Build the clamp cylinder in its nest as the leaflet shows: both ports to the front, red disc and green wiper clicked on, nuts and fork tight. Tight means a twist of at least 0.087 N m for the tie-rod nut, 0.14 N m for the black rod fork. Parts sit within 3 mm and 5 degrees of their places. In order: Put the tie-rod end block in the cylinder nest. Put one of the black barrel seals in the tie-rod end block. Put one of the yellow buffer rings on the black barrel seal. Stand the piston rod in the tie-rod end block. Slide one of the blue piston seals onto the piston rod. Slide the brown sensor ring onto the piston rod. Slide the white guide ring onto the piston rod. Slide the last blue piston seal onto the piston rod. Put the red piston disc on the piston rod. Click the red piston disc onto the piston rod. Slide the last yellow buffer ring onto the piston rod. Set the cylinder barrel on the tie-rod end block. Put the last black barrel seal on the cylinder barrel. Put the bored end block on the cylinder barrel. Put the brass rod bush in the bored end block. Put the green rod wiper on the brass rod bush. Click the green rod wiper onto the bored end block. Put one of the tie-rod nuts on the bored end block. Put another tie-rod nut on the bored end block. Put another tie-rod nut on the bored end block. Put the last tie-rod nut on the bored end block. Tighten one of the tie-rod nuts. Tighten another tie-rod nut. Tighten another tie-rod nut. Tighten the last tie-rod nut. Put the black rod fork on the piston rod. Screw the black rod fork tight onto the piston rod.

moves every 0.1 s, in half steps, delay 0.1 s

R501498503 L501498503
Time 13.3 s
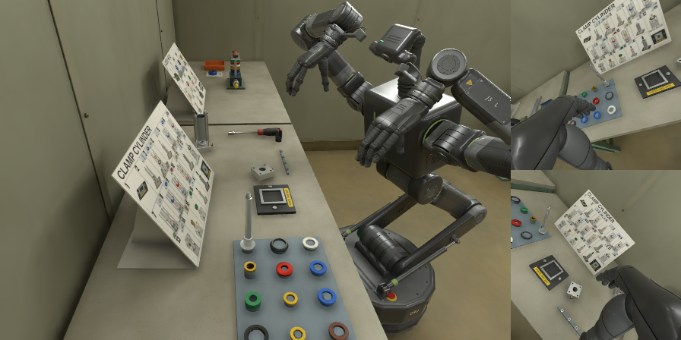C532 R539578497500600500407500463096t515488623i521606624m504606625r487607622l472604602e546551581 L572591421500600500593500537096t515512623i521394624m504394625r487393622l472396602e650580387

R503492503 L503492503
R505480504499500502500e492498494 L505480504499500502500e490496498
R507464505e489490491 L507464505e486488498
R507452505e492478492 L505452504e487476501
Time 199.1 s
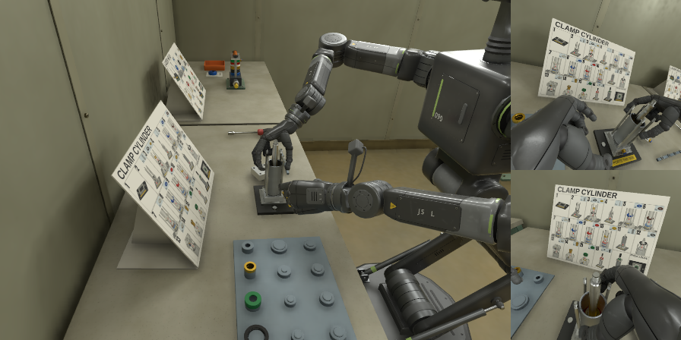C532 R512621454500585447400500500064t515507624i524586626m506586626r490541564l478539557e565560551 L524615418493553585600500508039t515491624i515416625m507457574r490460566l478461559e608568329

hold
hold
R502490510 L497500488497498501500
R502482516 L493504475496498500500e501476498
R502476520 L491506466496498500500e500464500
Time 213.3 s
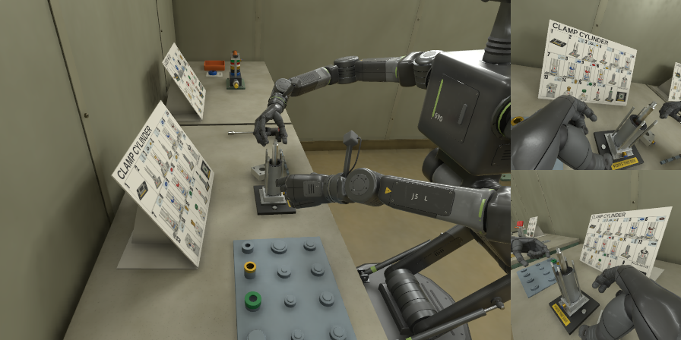C532 R514619490527568432418480447063t515508625i523586626m506586625r490540566l479539559e588583576 L523614419492555583600499510039t515490625i515416626m506456574r490459566l479461559e605566331

R493508497509468519500t500499500
R493508497510468517500t500499500i500502500m500501500
R493506495511468520500t500499500
R494506493511468520500t500499500m500501500e465496465 L503498499
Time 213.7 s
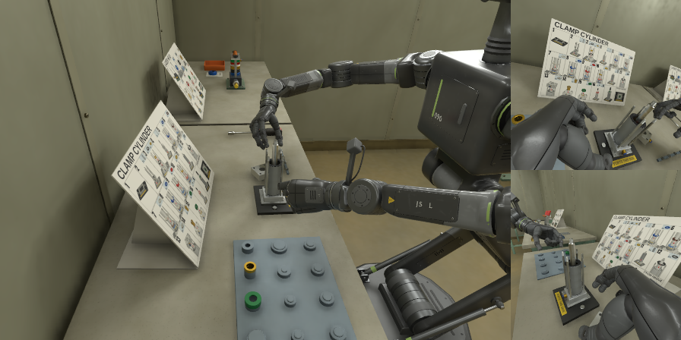C532 R512622490532576443435474429065t515507625i523587626m506587625r490540566l479539559e581585569 L524614418493553584600499508039t515490625i515416626m506456574r490459566l479461559e606564330

R494506493511468520500t500499500e465494465
R493506495510468517500t500499500m500501500e466494464
R495508496510468517500t500499500
R495508496509468519500t500499500i500501500m500501500
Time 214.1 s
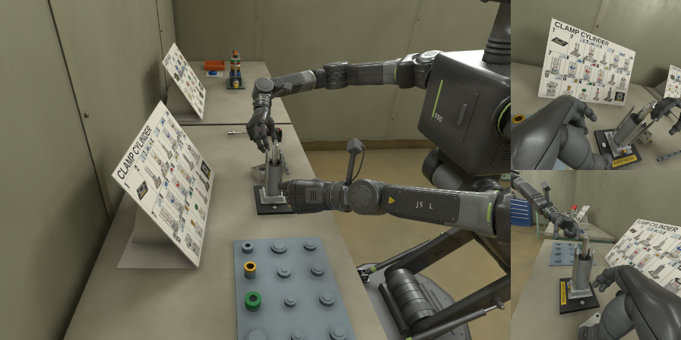C532 R511624489532584456457472414067t515506625i523588626m506588625r490540566l479539559e575585562 L524615418493553584600499508039t515490625i515416626m506456574r490459566l479461559e606564330

R493506495511466520500t500499500
R493506495511466520500t500499500m500501500
R494506493511468520500t500499500
R495510496510468517500t500499500i500501500m500501500
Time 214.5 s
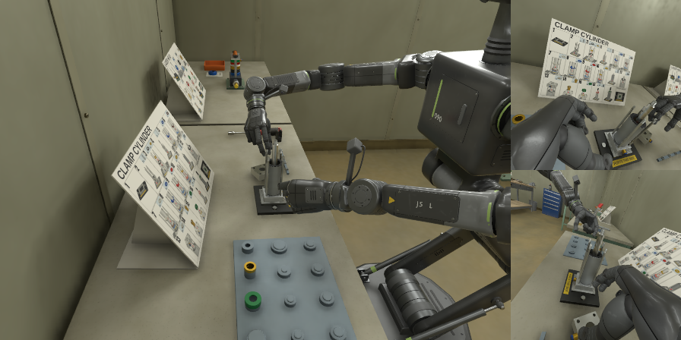C532 R509626489529591470482474405068t515505625i523588626m506589625r490540566l479539559e569584554 L524614418493553584600499508039t515490625i515416626m506456574r490459566l479461559e606563330

R497508497510468517500t500499500
R495506496509468519500t500499500i500501500m500501500
R495508496511468520500t500499500
R495510496511466520500t500499500i500501500m500501500
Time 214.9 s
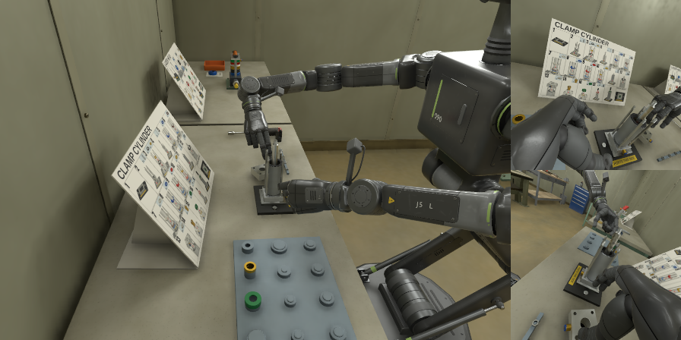C532 R508628488522596482506480402070t515504625i523589626m506589625r490540566l479539559e564582547 L524615418493553584600499508039t515490625i515416626m506456574r490459566l479461559e606564330

R497510497511466520500t500499500
R497512497510468517500t500499500i500501500m500501500e484486465
R497514497510468517500t500499500e486488466
R497518497509468519500t500499500i500501500m500501500e488490471
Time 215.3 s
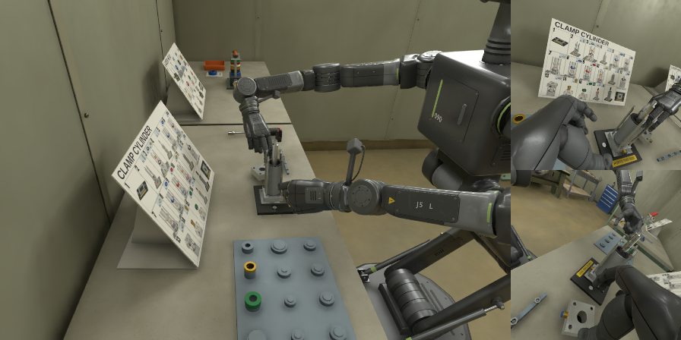C532 R506631488512599493531489406072t515504625i523590626m506590625r490540566l479539559e561580540 L524615418493553584600499508039t515490625i515416626m506456574r490459566l479461559e606564330

R499532497509470519500t500499500
R499540497508474517500
R501530498505484509500
R500512500
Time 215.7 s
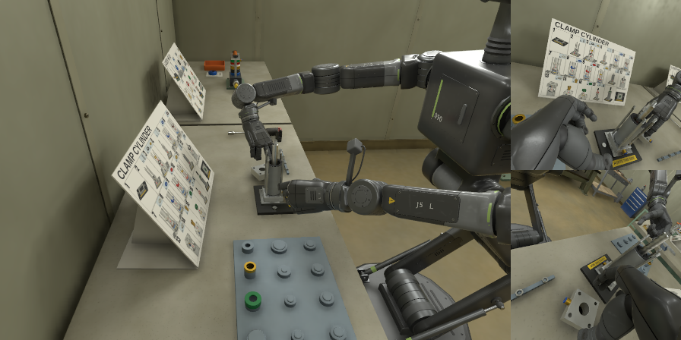C532 R505638487501600500550499413073t515503625i523591626m506591625r490540566l479539559e559580535 L524615418493553584600499508039t515490625i515416626m506456574r490459566l479461559e606564330

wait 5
L501498503
hold
hold
hold
R506516502
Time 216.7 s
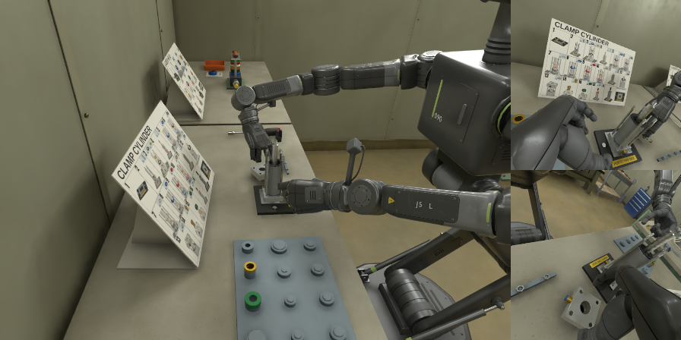C532 R505639487501600500551500414073t515503625i523591626m506591625r490540566l479539559e559581534 L524615418493553584600499508039t515490625i515416626m506456574r490459566l479461559e606564330

R507534505
R507540505
R503528503
R504516502
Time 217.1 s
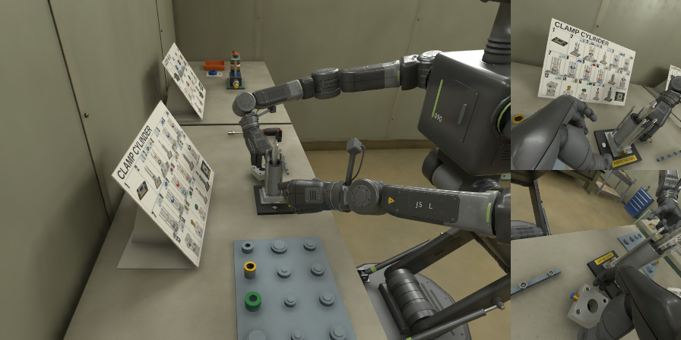C532 R505645488501600500551500414073t515503625i523591626m506591625r490540566l479539559e560583533 L524615418493553584600499508039t515490625i515416626m506456574r490459566l479461559e606564330

hold
hold
Rt500502500i500499500m500497500
Rt500504500i500497500m500495500
Rm500495500
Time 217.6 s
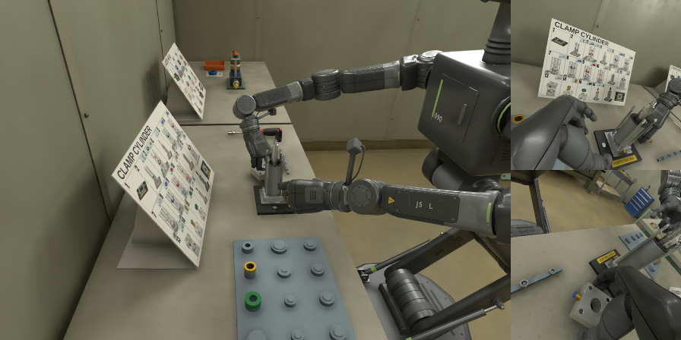C532 R505647488501600500551500414072t515503625i523591626m506590625r490540566l479539559e560585533 L524615418493553584600499508039t515490625i515416626m506456574r490459566l479461559e606564330

Rt500504500i500496500m500495500
Rt500504500i500496500m500495500
Rm500495500
Rt500504500i500496500m500495500
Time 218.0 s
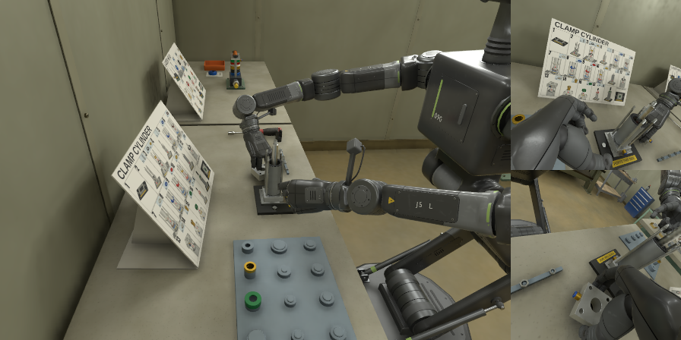C532 R505647488501600500551500414061t515508625i523586626m506583625r490540566l479539559e560585533 L524615418493553584600499508039t515490625i515416626m506456574r490459566l479461559e606564330

Rt500504500i500496500m500495500
Rt500504500i500496500m500498500
Rt500499500i500496500m500500499
Ri500495500
Rt500500499i500500499m500499500
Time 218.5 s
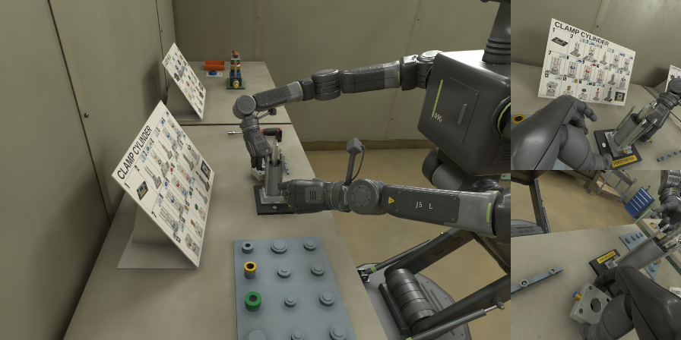C532 R505647488501600500551500414056t515510625i523581626m506581625r490540566l479539559e560585533 L524615418493553584600499508039t515490625i515416626m506456574r490459566l479461559e606564330

Rt501512499i500496499m500494499r500500499l500500499
Rt501524497i499492499m500489498r500500497l500500497
R502496501t502531495i499487499m500486497l501500497
R502488501r500500497
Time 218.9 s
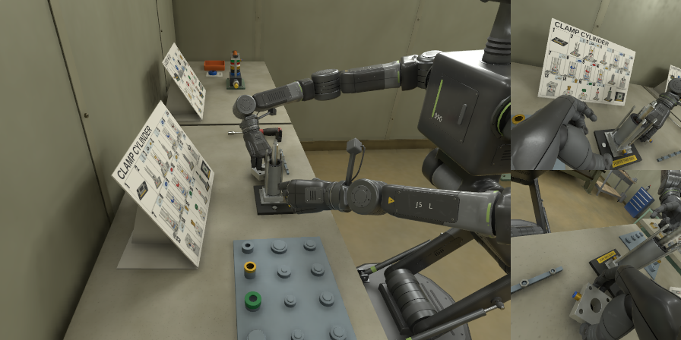C532 R505647488501600500551500414054t515511624i523580625m506580625r490540565l478539558e560585533 L524615418493553584600499508039t515490625i515416626m506456574r490459566l479461559e606564330

R502478501t502530494i499484498m499484496r500500497l501501498
R502462501l501501498
R502454501r500500497l500500498
R502464501r500501497l500500498
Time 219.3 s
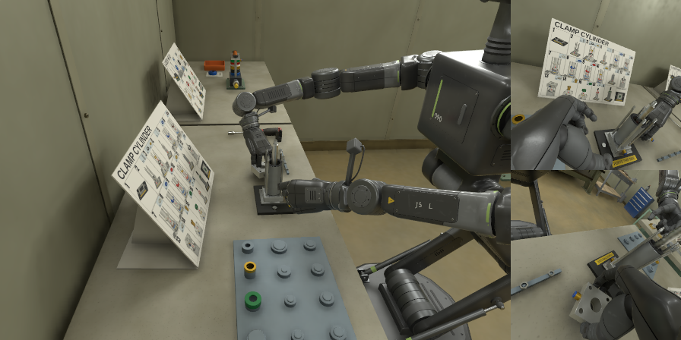C532 R505643488501600500551500414052t515512624i523579626m506579625r490540561l479540555e560583534 L524615418493553584600499508039t515490625i515416626m506456574r490459566l479461559e606564330

hold
Rr500501497l500501498
hold
hold
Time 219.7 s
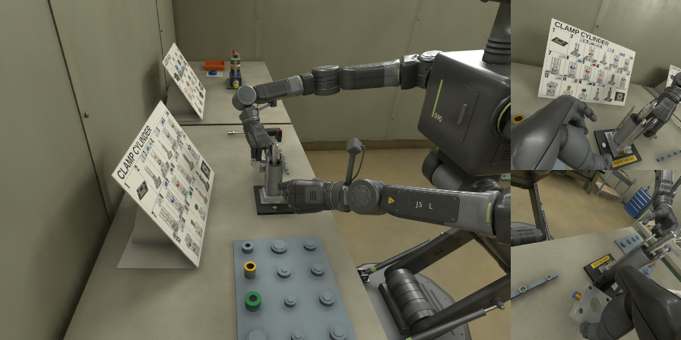C532 R505639488501600500551500414052t515512624i523579626m506579625r490541558l478541552e560581535 L524615418493553584600499508039t515490625i515416626m506456574r490459566l479461559e606564330

R505458487500508500500r500501499l500501499
R508420475500514500500e501462524
R509398469499518502500e500452526
R510400467500518500500e501452518
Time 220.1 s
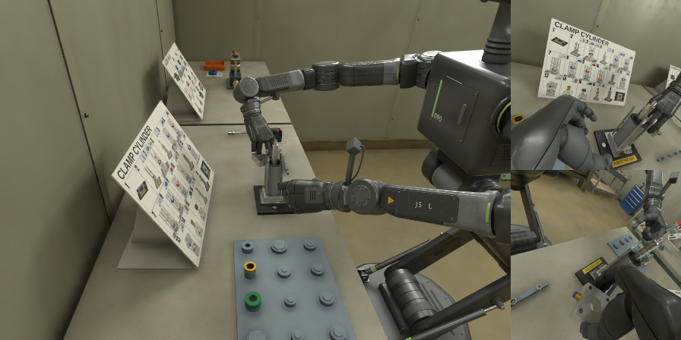C532 R506629485500600500545500411052t515512625i523579626m506579625r490542556l478542551e560578538 L524615418493553584600499508039t515490625i515416626m506456574r490459566l479461559e606564330

R508400466500518500500
R507402468500518500500
R508398466500520500500 L501498503
R510402465500518500500
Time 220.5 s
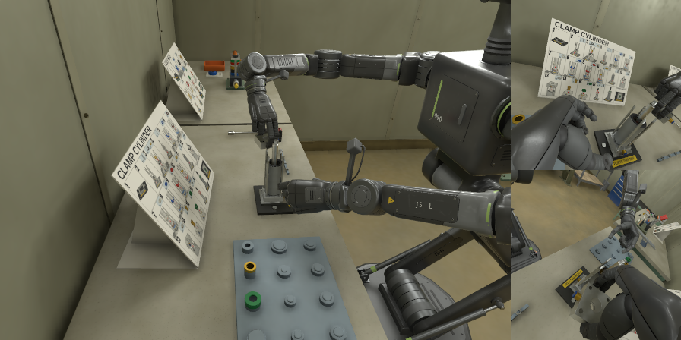C532 R507610478500600500533500406052t515512625i523579626m506579625r490542556l478542551e560569541 L524615418493553584600499508039t515490625i515416626m506456574r490459566l479461559e606564330

R512406457500518500500
R514414447500520500500e496454483
R517434429500522500500e495460476
R517462418500520500500e494472469
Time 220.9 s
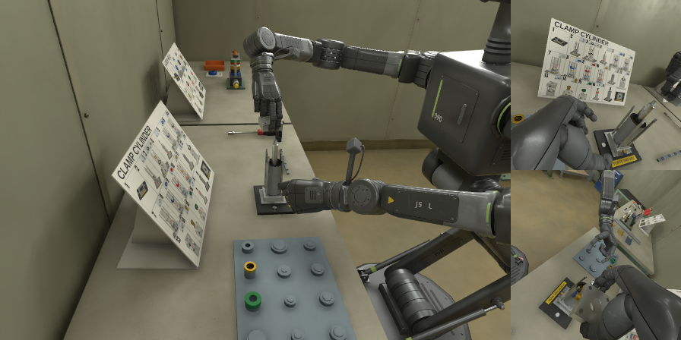C532 R509592468500600501519501402052t515512625i523579626m506579625r490542556l478542551e559560539 L524615418493553584600499508039t515490625i515416626m506456574r490459566l479461559e606564330

R517498425500516500500
R514522443500512500500
R508520471
R504508491
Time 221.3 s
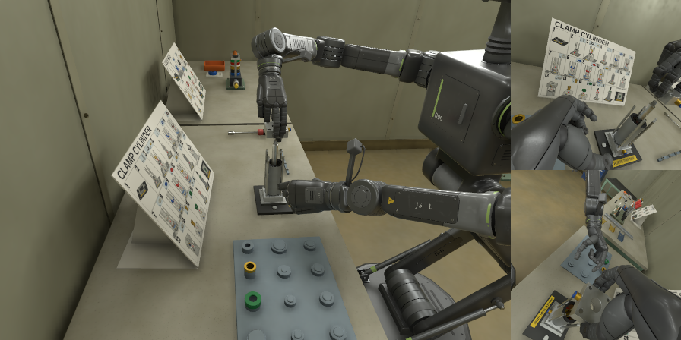C532 R512592454501600501509501400052t515512625i523579626m506579625r490542556l478542551e558558533 L524615418493553584600499508039t515490625i515416626m506456574r490459566l479461559e606564330

hold
hold
hold
R501516503498500499500
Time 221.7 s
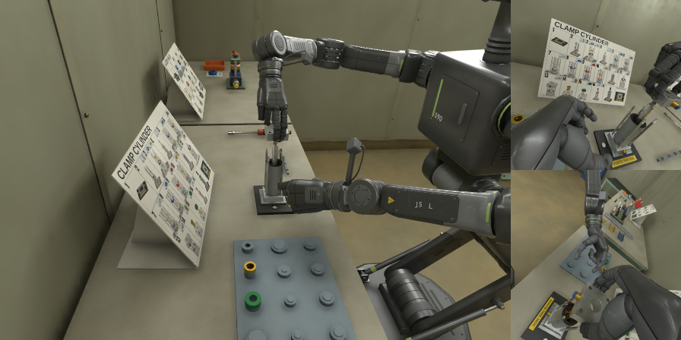C532 R512593454501600501509501400052t515512625i523579626m506579625r490542556l478542551e558558533 L524615418493553584600499508039t515490625i515416626m506456574r490459566l479461559e606564330

R501538503497500497500
R503556503
R503554503t501530494m500484496r500501499
R503534503
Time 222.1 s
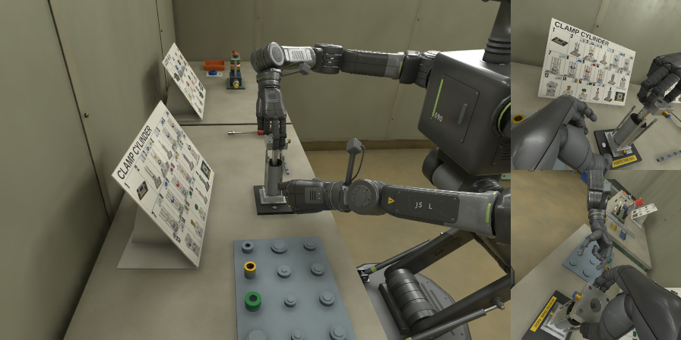C532 R512601454503600500509500400052t515512625i523579626m506579625r490542556l478542551e558563533 L524615418493553584600499508039t515490625i515416626m506456574r490459566l479461559e606564330

R504512502
R502498501
hold
hold
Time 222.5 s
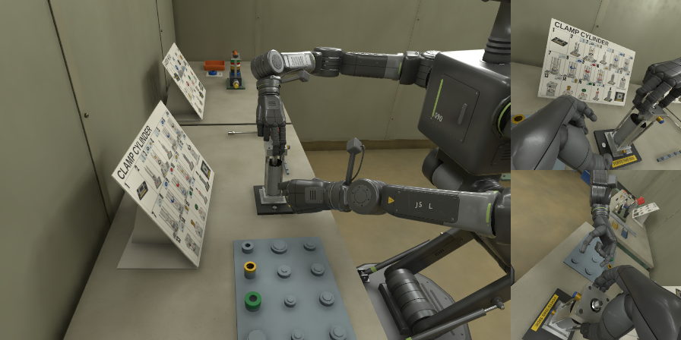C532 R512605454502600500509500400052t515512625i524579626m506579625r490543556l478542551e558566534 L524614418493553584600499508039t515490625i515416626m506456574r490459566l479461559e606564330

R502500501
R502504501
R502506501501502503500e499496502
R502504501
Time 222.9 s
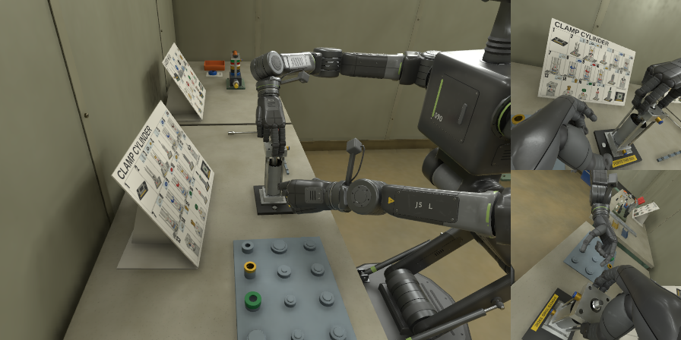C532 R512606454502600500509500400052t515512625i524579626m506579625r490543556l478542551e558566534 L524615418493553584600499508039t515490625i515416626m506456574r490459566l479461559e606564330

R503502503500500500500
R501502503
R501504503
hold
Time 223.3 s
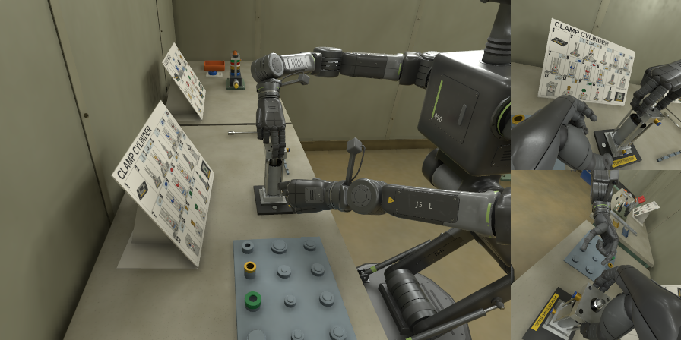C532 R512607454502600500509500400052t515512625i524579626m506579625r490543556l478542551e558566534 L524614418493553584600499508039t515490625i515416626m506456574r490459566l479461559e606564330

hold
hold
R501506503
R503516503
R503522503
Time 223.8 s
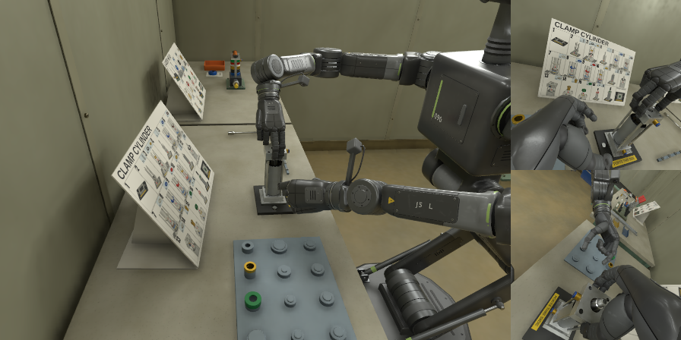C532 R512608454502600500509500400052t515512625i524579626m506579625r490543556l478542551e558566534 L524615418493553584600499508039t515490625i515416626m506456574r490459566l479461559e606564330

R502518501498502499500
R502516501
R502514501500500500500t501523496i499489498m500488497
Rt500508499i500496499m500496499
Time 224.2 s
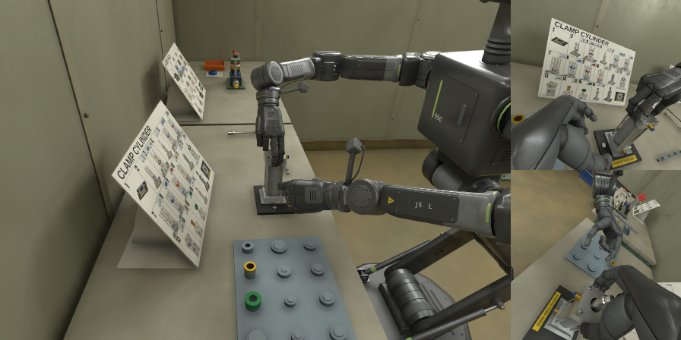C532 R512613454503600500508499400052t515512625i524579626m506579625r490543556l478542551e558569535 L524615418493553584600499508039t515490625i515416626m506456574r490459566l479461559e606564330

Rt500499500i500501500m500501500
Rt500499500i500502500
Rt500499500i500502500m500502500
Rt500499500i500502500m500502500
R503498503t500495500i500505500m500506500r500499501l500499501
Rt500490500i500510500m500510500r500499502l500500503
